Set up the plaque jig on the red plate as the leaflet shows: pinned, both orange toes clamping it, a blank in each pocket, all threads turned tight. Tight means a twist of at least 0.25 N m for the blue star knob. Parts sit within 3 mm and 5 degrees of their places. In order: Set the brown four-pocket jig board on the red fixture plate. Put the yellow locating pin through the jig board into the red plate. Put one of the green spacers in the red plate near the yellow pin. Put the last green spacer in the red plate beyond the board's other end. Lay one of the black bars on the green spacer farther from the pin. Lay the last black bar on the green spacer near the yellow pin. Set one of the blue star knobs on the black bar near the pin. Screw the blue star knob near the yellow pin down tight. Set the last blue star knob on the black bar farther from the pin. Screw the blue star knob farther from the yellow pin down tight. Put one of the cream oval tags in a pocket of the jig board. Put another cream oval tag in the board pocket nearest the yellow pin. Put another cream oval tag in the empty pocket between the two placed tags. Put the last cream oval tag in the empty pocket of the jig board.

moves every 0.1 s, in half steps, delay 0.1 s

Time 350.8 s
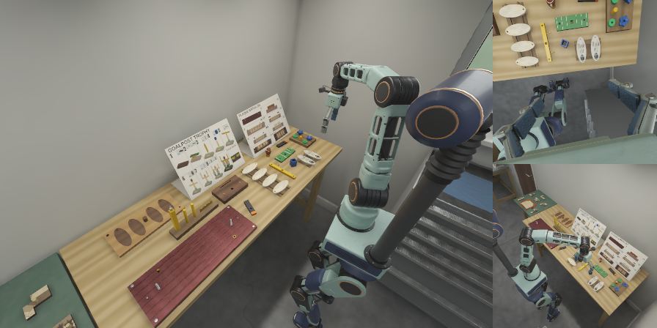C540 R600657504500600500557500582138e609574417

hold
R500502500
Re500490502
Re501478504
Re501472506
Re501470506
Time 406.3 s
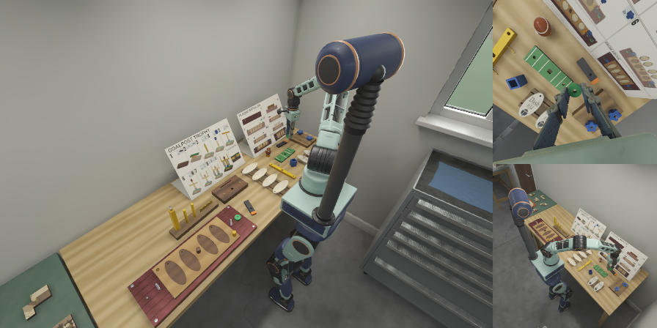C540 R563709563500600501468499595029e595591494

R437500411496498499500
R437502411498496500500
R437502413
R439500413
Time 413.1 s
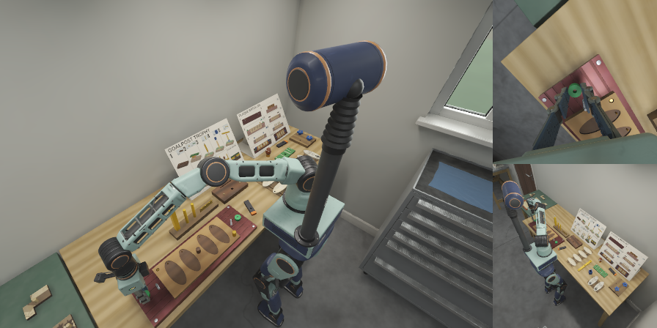C540 R405723329500600500454500589029e469625384

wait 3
R500504498
R501506496
R503508494
R503508496
R502510498
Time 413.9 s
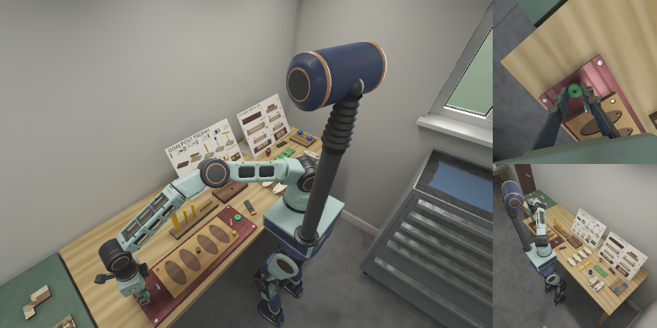C540 R405724328500600500454500589029e468626383

R500512500
R500514500
R498516498
R498512498
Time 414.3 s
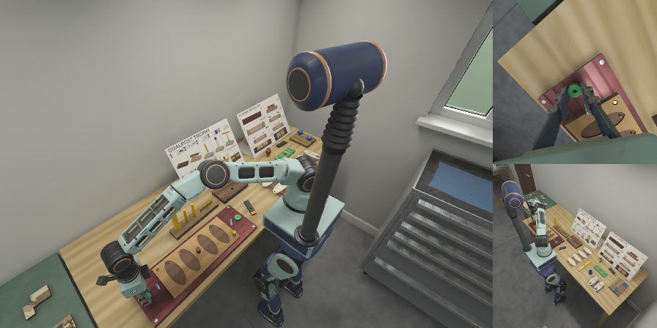C540 R405727328500600500454500589029e468627383

hold
hold
R498502498498500498513
R498498498
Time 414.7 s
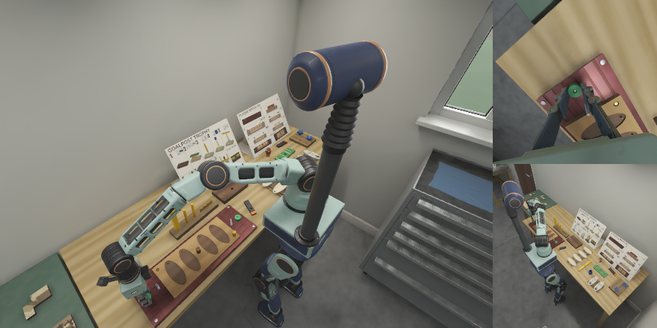C540 R405727328500600500454500589029e468628382

R500498500500500500500
hold
hold
hold
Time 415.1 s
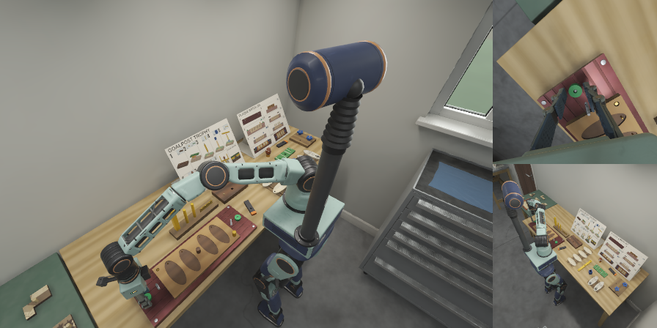C540 R405727328500600500454500589042e468628382

hold
hold
R500476502
R503450506
R517426524
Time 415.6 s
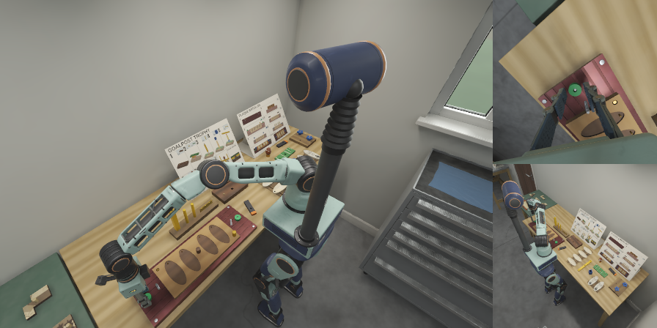C540 R405724328500600500454500589042e468627383

R532416549500498500500
R546424575e528402580
R560442595500498498500e538404592
R568462608500496498500e546410591
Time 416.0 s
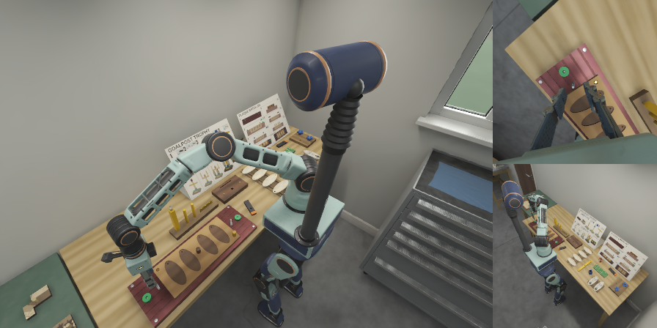C540 R413708340499600500453500589042e473609394

R572476613502496498500e553420586
R572486613503496496500
R572494613
R574498613501496496500
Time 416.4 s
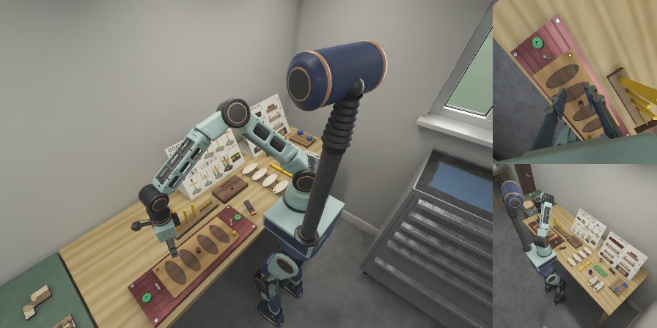C540 R428702364499600500451500587042e484590413

R572500613
R570502612500498498500
R572502611500496498500
R572500611e573468544
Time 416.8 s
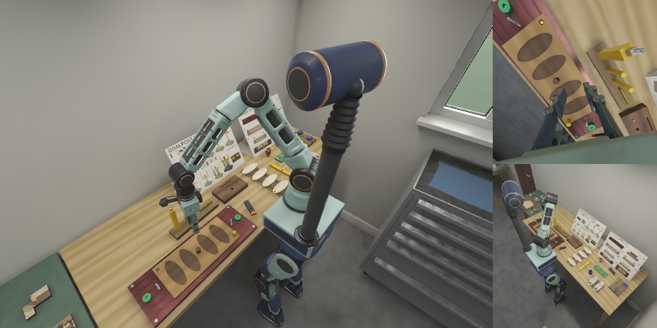C540 R443702389499600499449500586042e500579426

R572500613503498496500e573472540
R570502610503496496500
R570502608
R570500608500498498500
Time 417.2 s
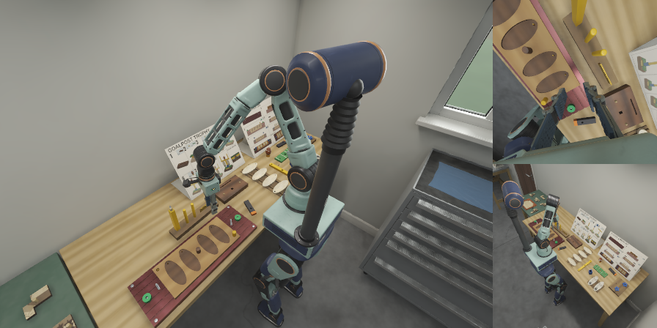C540 R458702413500600500447500585042e517572434

R570500610500496498500
R572502611
R572500611502498498500e558490516
R570500610502496498500e554494517
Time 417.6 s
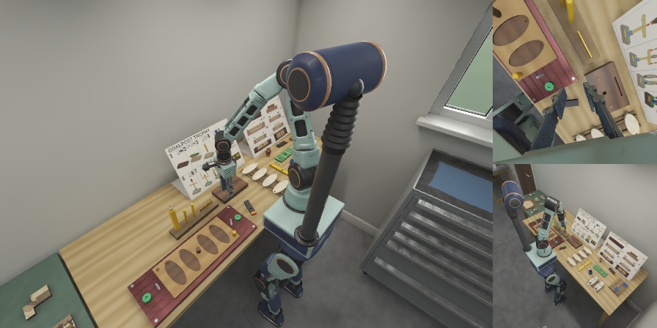C540 R474702438500600499445500584042e532567437

R570500610e550498517
R568500608500498498500e546502516
R570498610500496498500e543506522
R570500610502496498500e543508526
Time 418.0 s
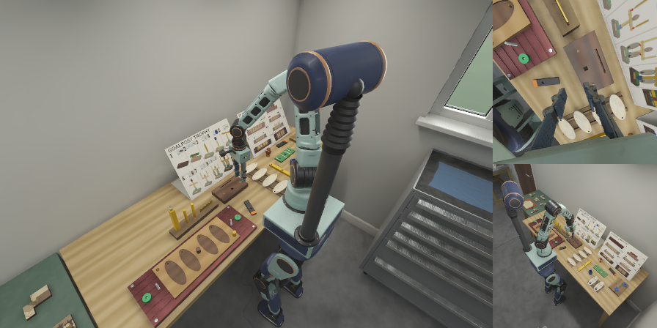C540 R489702462500600499443501582042e544567442

R570500612
R568500610502498498500
R568498610502496498500
R568498610
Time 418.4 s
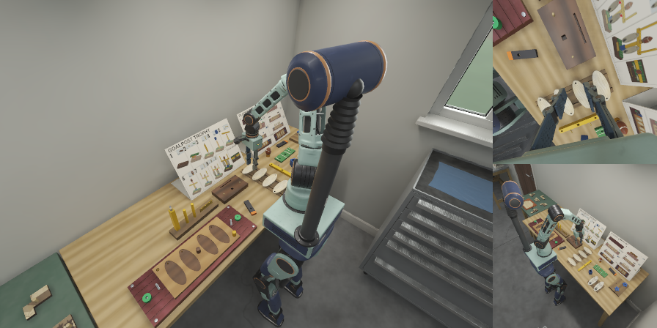C540 R504702487500600499441501581042e554570449

R570500612502498498500
R570500612502496498500e546534547
R570500612502496500500e546540547
R570498612502496500500
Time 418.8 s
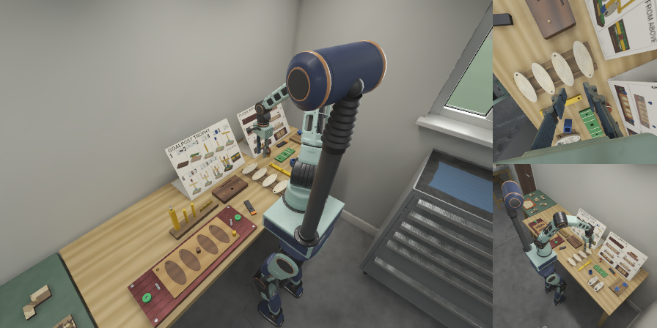C540 R519702511500600499439501579042e563576458

R566498610
R568500612502498498500
R570500612
R568500610502496500500
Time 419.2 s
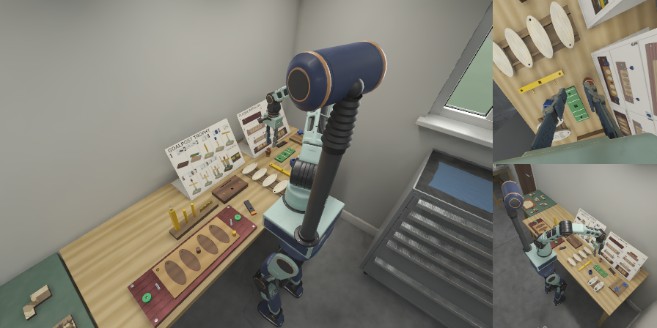C540 R534702536500600499437501578042e571586468

R566500610
R568502612502498498500e513576554
R566506612502496498500
R559516601
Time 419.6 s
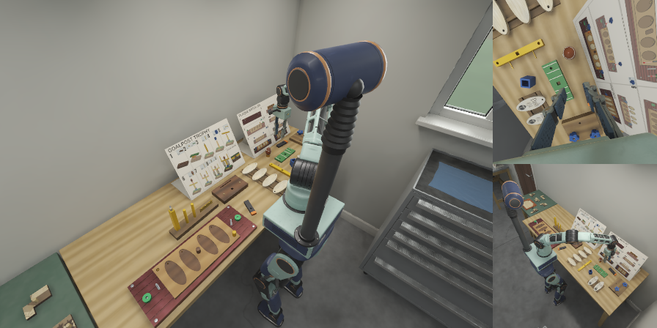C540 R550703560500600499435501576042e576601479

R548528581
R529536552
R511536526502498498500
R501522510
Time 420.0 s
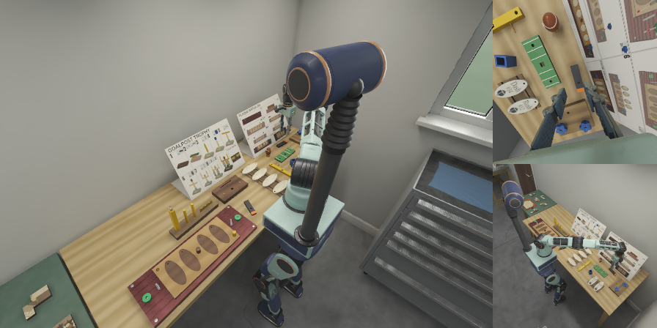C540 R559709575500600499434501575042e573619490

hold
hold
hold
hold
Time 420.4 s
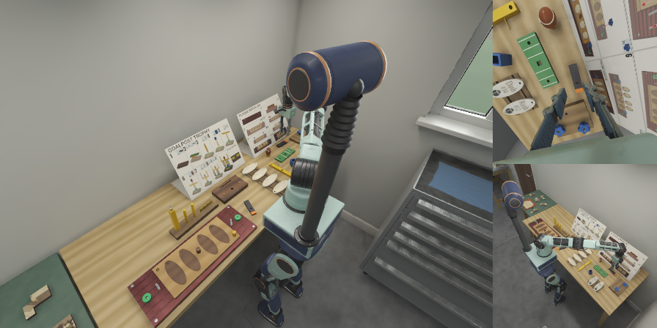C540 R559711575501600500434501575042e573621491

R494512501502502502500
R490524503
R492540503
R496550503
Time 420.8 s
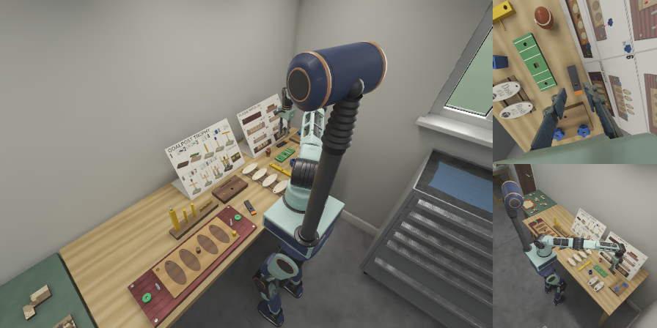C540 R557715576500600501434499576042e573622491

R500546502
R500530500
R500514500
hold
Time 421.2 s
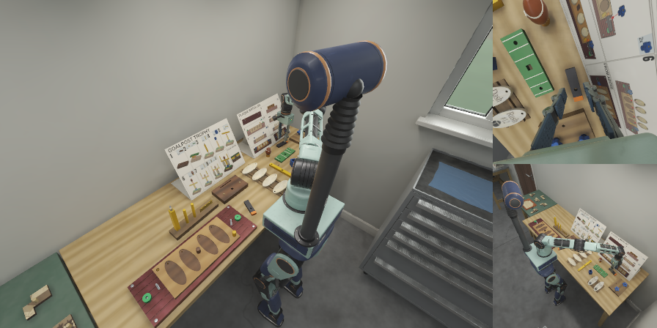C540 R557723576500600500434500576042e572627492

hold
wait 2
R502514500
R502528500
R502534500
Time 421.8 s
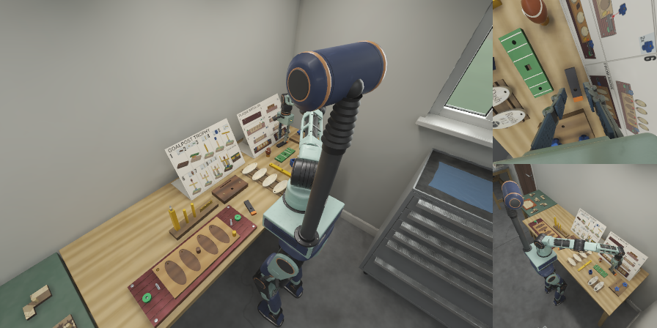C540 R557724576500600501434499576042e572627493

R502530500
R502526500
R500522500
R500514500
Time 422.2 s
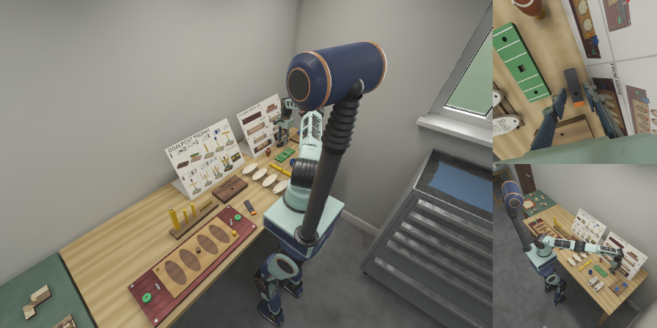C540 R558731576500600500434500576042e572631494

hold
hold
R500500500500502500460
R500500500500502500460
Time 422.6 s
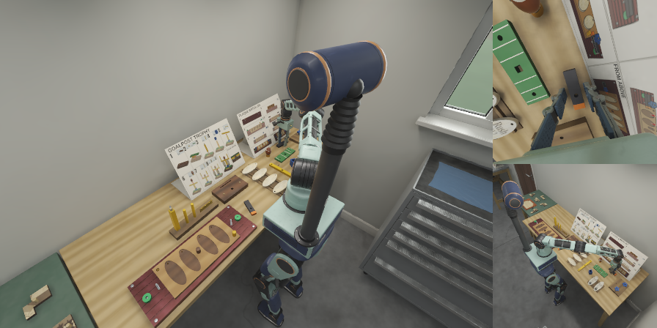C540 R558733576500600500435500576042e572632494

R498500500500500500461
hold
hold
hold
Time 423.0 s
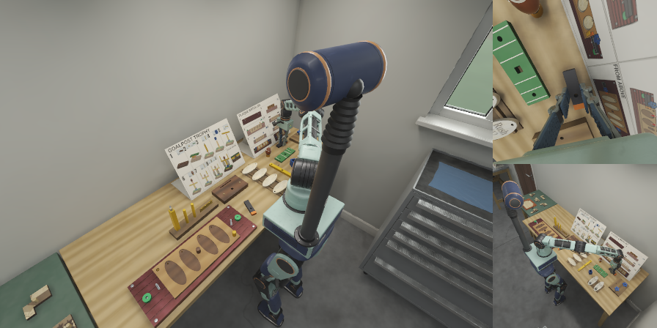C540 R558733576500600500435500576025e572632494

R500496500
R500484500
R502470500
R502464500
R500468500
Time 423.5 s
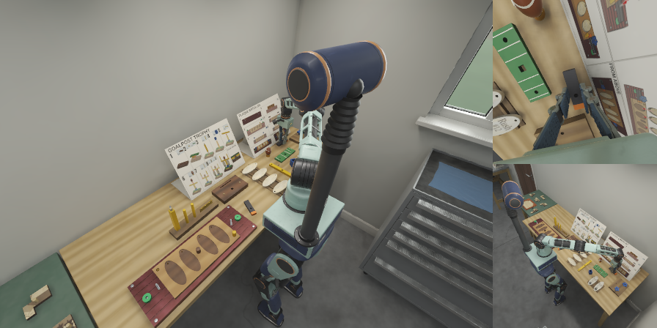C540 R558729576500600501435499576025e572630493

R500482500
R500494500
hold
hold
R497478494
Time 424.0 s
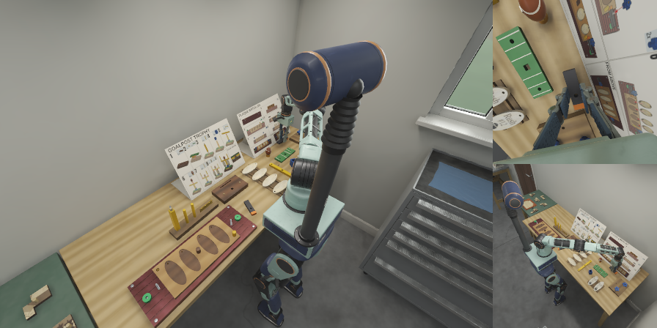C540 R558725576500600500435500576025e572628493

R490456485e512464487
R475440458
R457442430498498500500
R442452405
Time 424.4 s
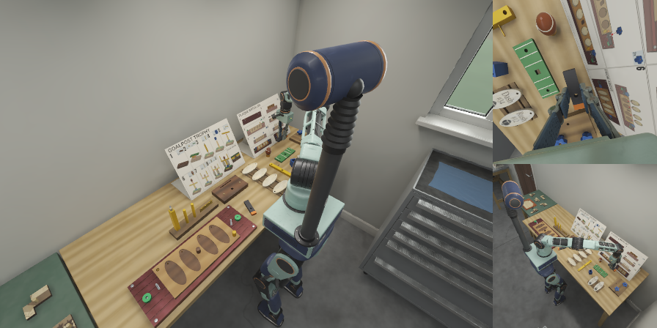C540 R554716570500600501435499576025e575619489

R435468394
R434484390498498502500
R432492388
R430498388e484442457
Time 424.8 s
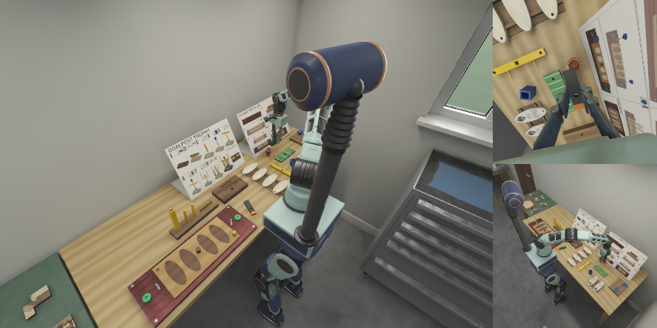C540 R540710547500600501434499575025e575598478

R430500390498498500500e479450461
R430502390
R432500390
R432500390498498502500
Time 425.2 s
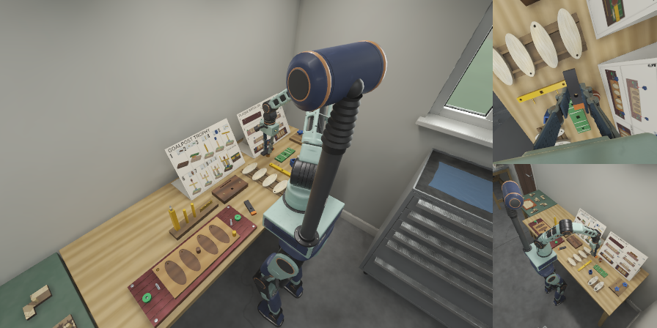C540 R525709522500600501433499574025e569585468

R430500388
R430500388498498500500
R432502390
R430502390
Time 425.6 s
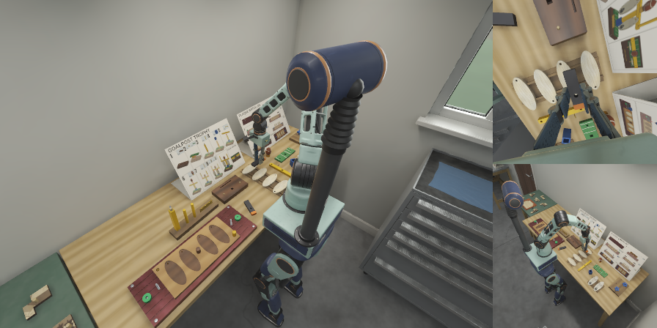C540 R510709498500600501432499574025e560576459

R430500390498498502500e459482472
R432500390
R434500392498498502500
R432500390
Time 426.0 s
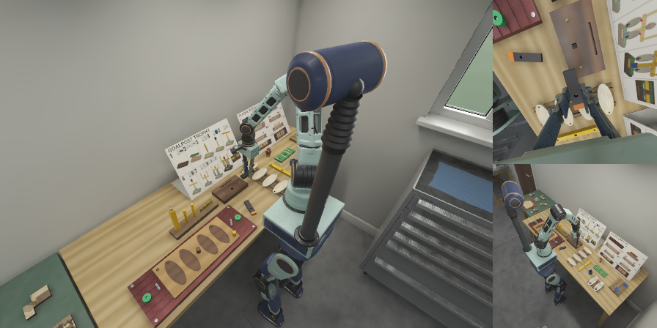C540 R496709473500600501432499573025e549571451

R430500388
R430500390498498500500
R430500390
R430500392498498502500
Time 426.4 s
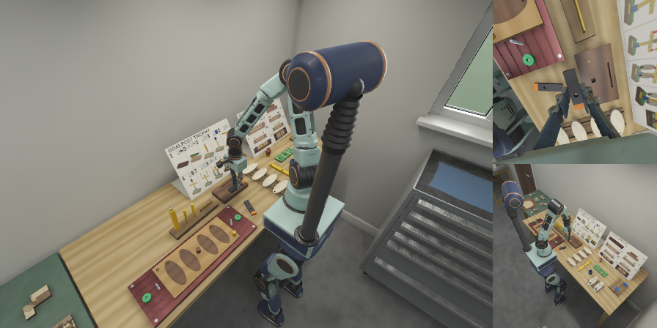C540 R481709449501600501431500572025e537569445

R430500390
R428500387498498502500
R430500392e436518483
R430500390498498502500e432522481
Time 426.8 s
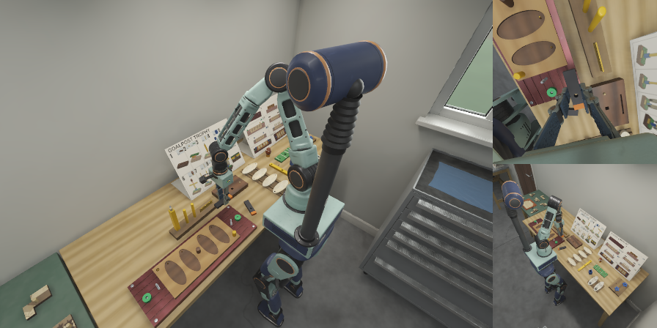C540 R466709424501600501430500571025e523571440

R430500390e431524475
R430498390500498502500e430526468
R432498390
R430498390
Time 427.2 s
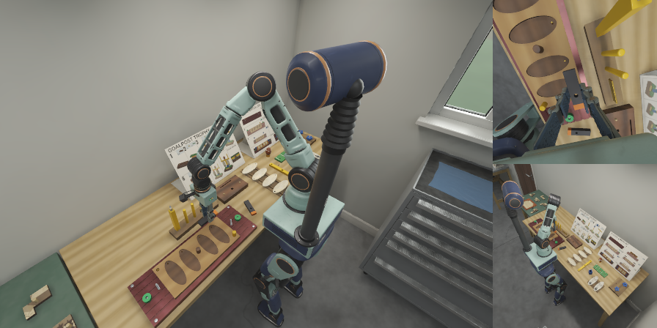C540 R451709400501600501429500571025e507577434

R430500390498498502500
R432500390
R432498388
R432498390499498504500
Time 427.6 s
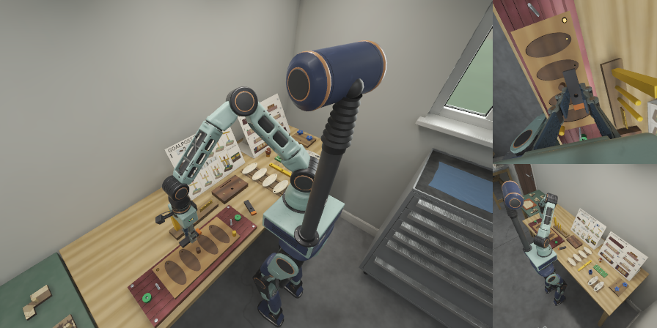C540 R436709375501600500428500570025e491585423

R430498390e444556438
R430500390498498502500
R432502390498498502500
R437508399
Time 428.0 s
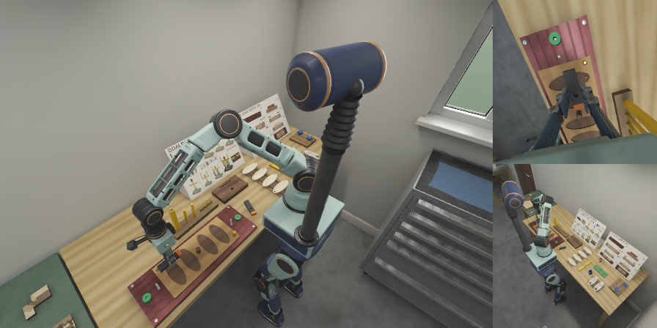C540 R422709351501600500428501569025e478598409

R447516414
R465526445
R481532473
R493520493
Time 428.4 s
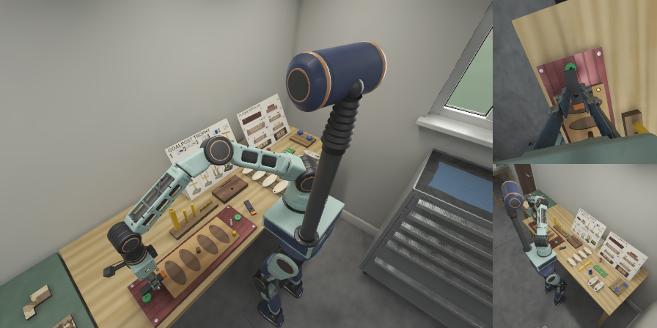C540 R412714335501600501427500569025e471612393

hold
hold
R500500502500498500500
hold
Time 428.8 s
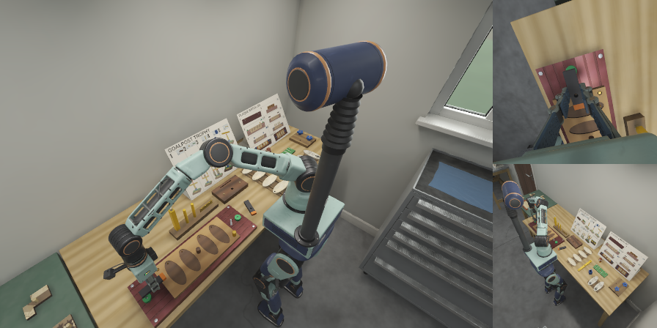C540 R412716334500600500427500569025e471613392

hold
hold
R498504500
R498508500500500498500
R498510500
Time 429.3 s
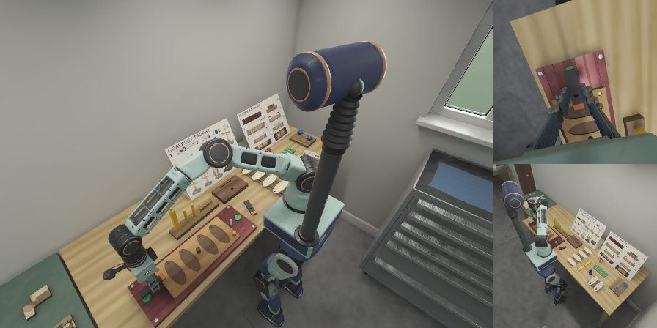C540 R412716334500600500427500568025e471614392

R498512500
R500514500
R500518500
R500520500
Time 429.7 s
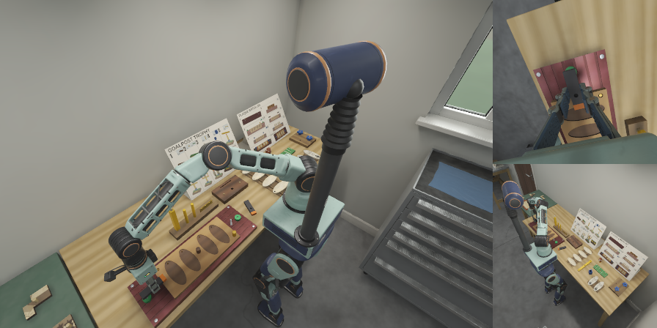C540 R411719334501600500427500568025e470616392

R500520500
R500520500
R500520500
R500512500
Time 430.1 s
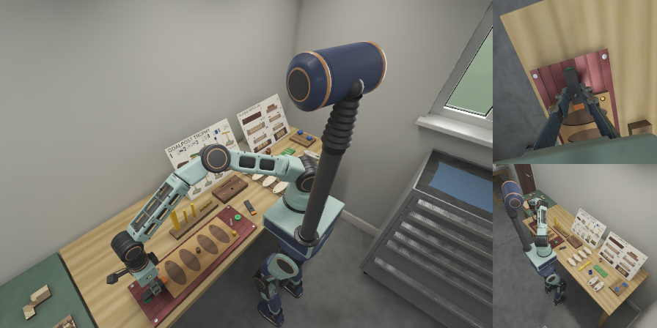C540 R412724335501600500427500568025e469618391

hold
hold
R500500500500500500515
R500498500
hold
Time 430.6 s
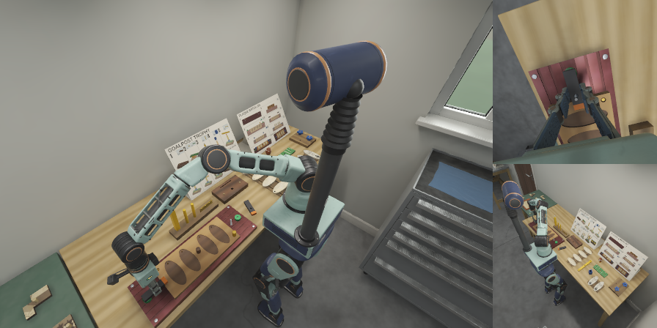C540 R411725335501600500427500568026e469619391

hold
hold
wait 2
R500480500
R503460504500498500503
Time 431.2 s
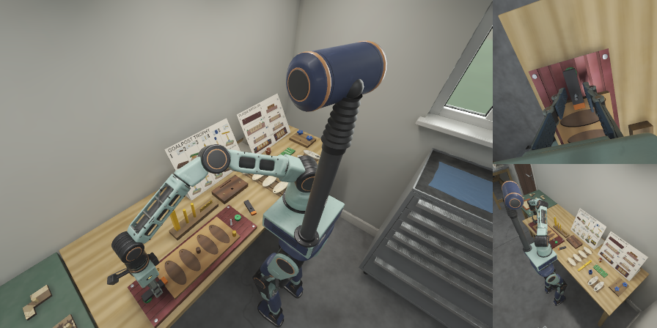C540 R411724335501600500427500568040e469619391

R517442521500488500500
R535440539500478500500e521440551
R551452557500470500500e527434568
R561468571500464498500e533436573
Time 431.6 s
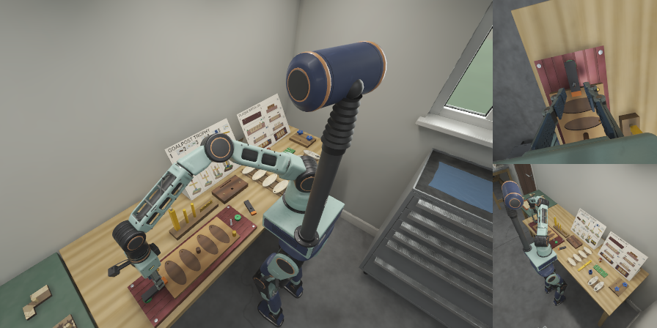C540 R415713339500600500421500562043e472609397

R565482573500462498500e535444571
R569490576502460498500e537450570
R568496578502460498500
R566500578501460496500
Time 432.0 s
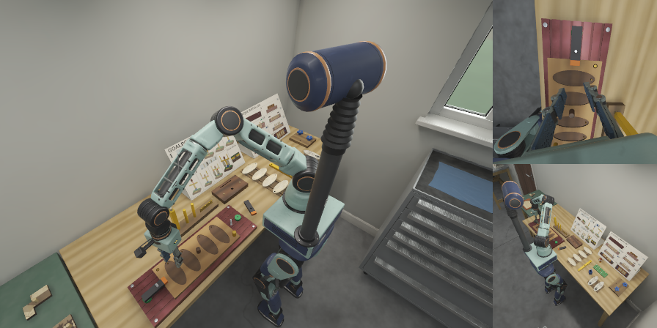C540 R429708355499600500407499537043e480595413

R566502578501460496500
R567502576500460498500
R567502576502460498500
R568502578502460498500
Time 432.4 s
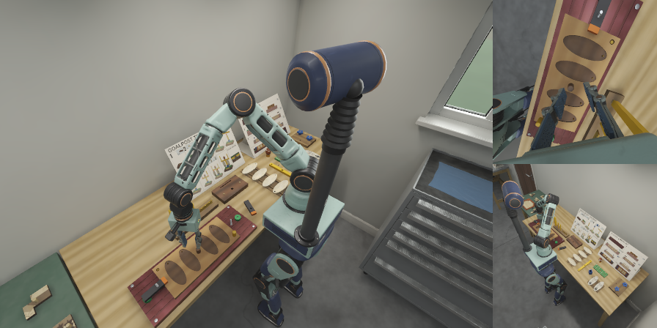C540 R443708371499600500400499507043e491587426

R567502576500460498500e555476556
R565500573500462498500e555482556
R563500573501464496500
R558502564501466496500
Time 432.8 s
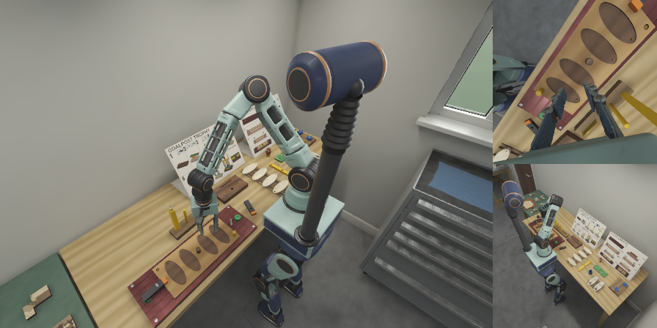C540 R457708388499600500403499477043e503581438

R544502550502474498500
R528500532502482498500
R514500516
hold
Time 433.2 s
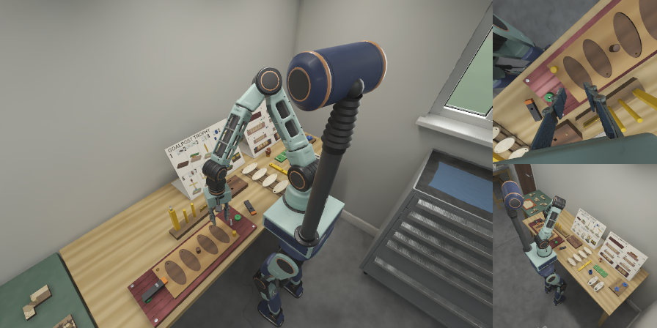C540 R467708399499600500409499458043e513578445

R500500500500500500500
R500500500
hold
hold
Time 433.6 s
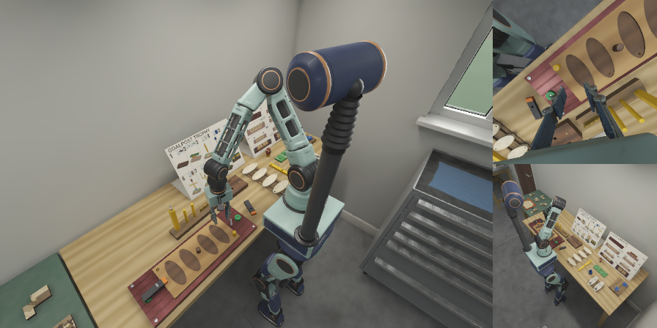C540 R468708400500600500410500457043e514577445

B500498500
B500493500
B500486500
B499480500
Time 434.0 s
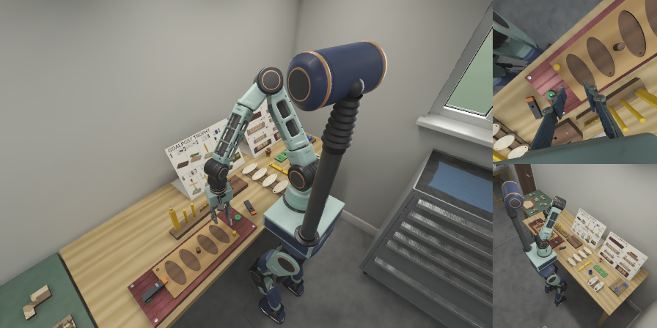C540 R468708401500600500410500457043e515577446

B499476500
B499472500
B499469500
B499466500
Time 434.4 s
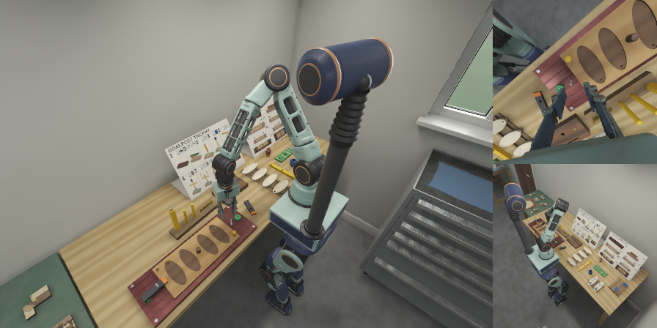C540 R476708408500600500410500457043e522577453

B499465501
B499464501
B499465500
B499467500
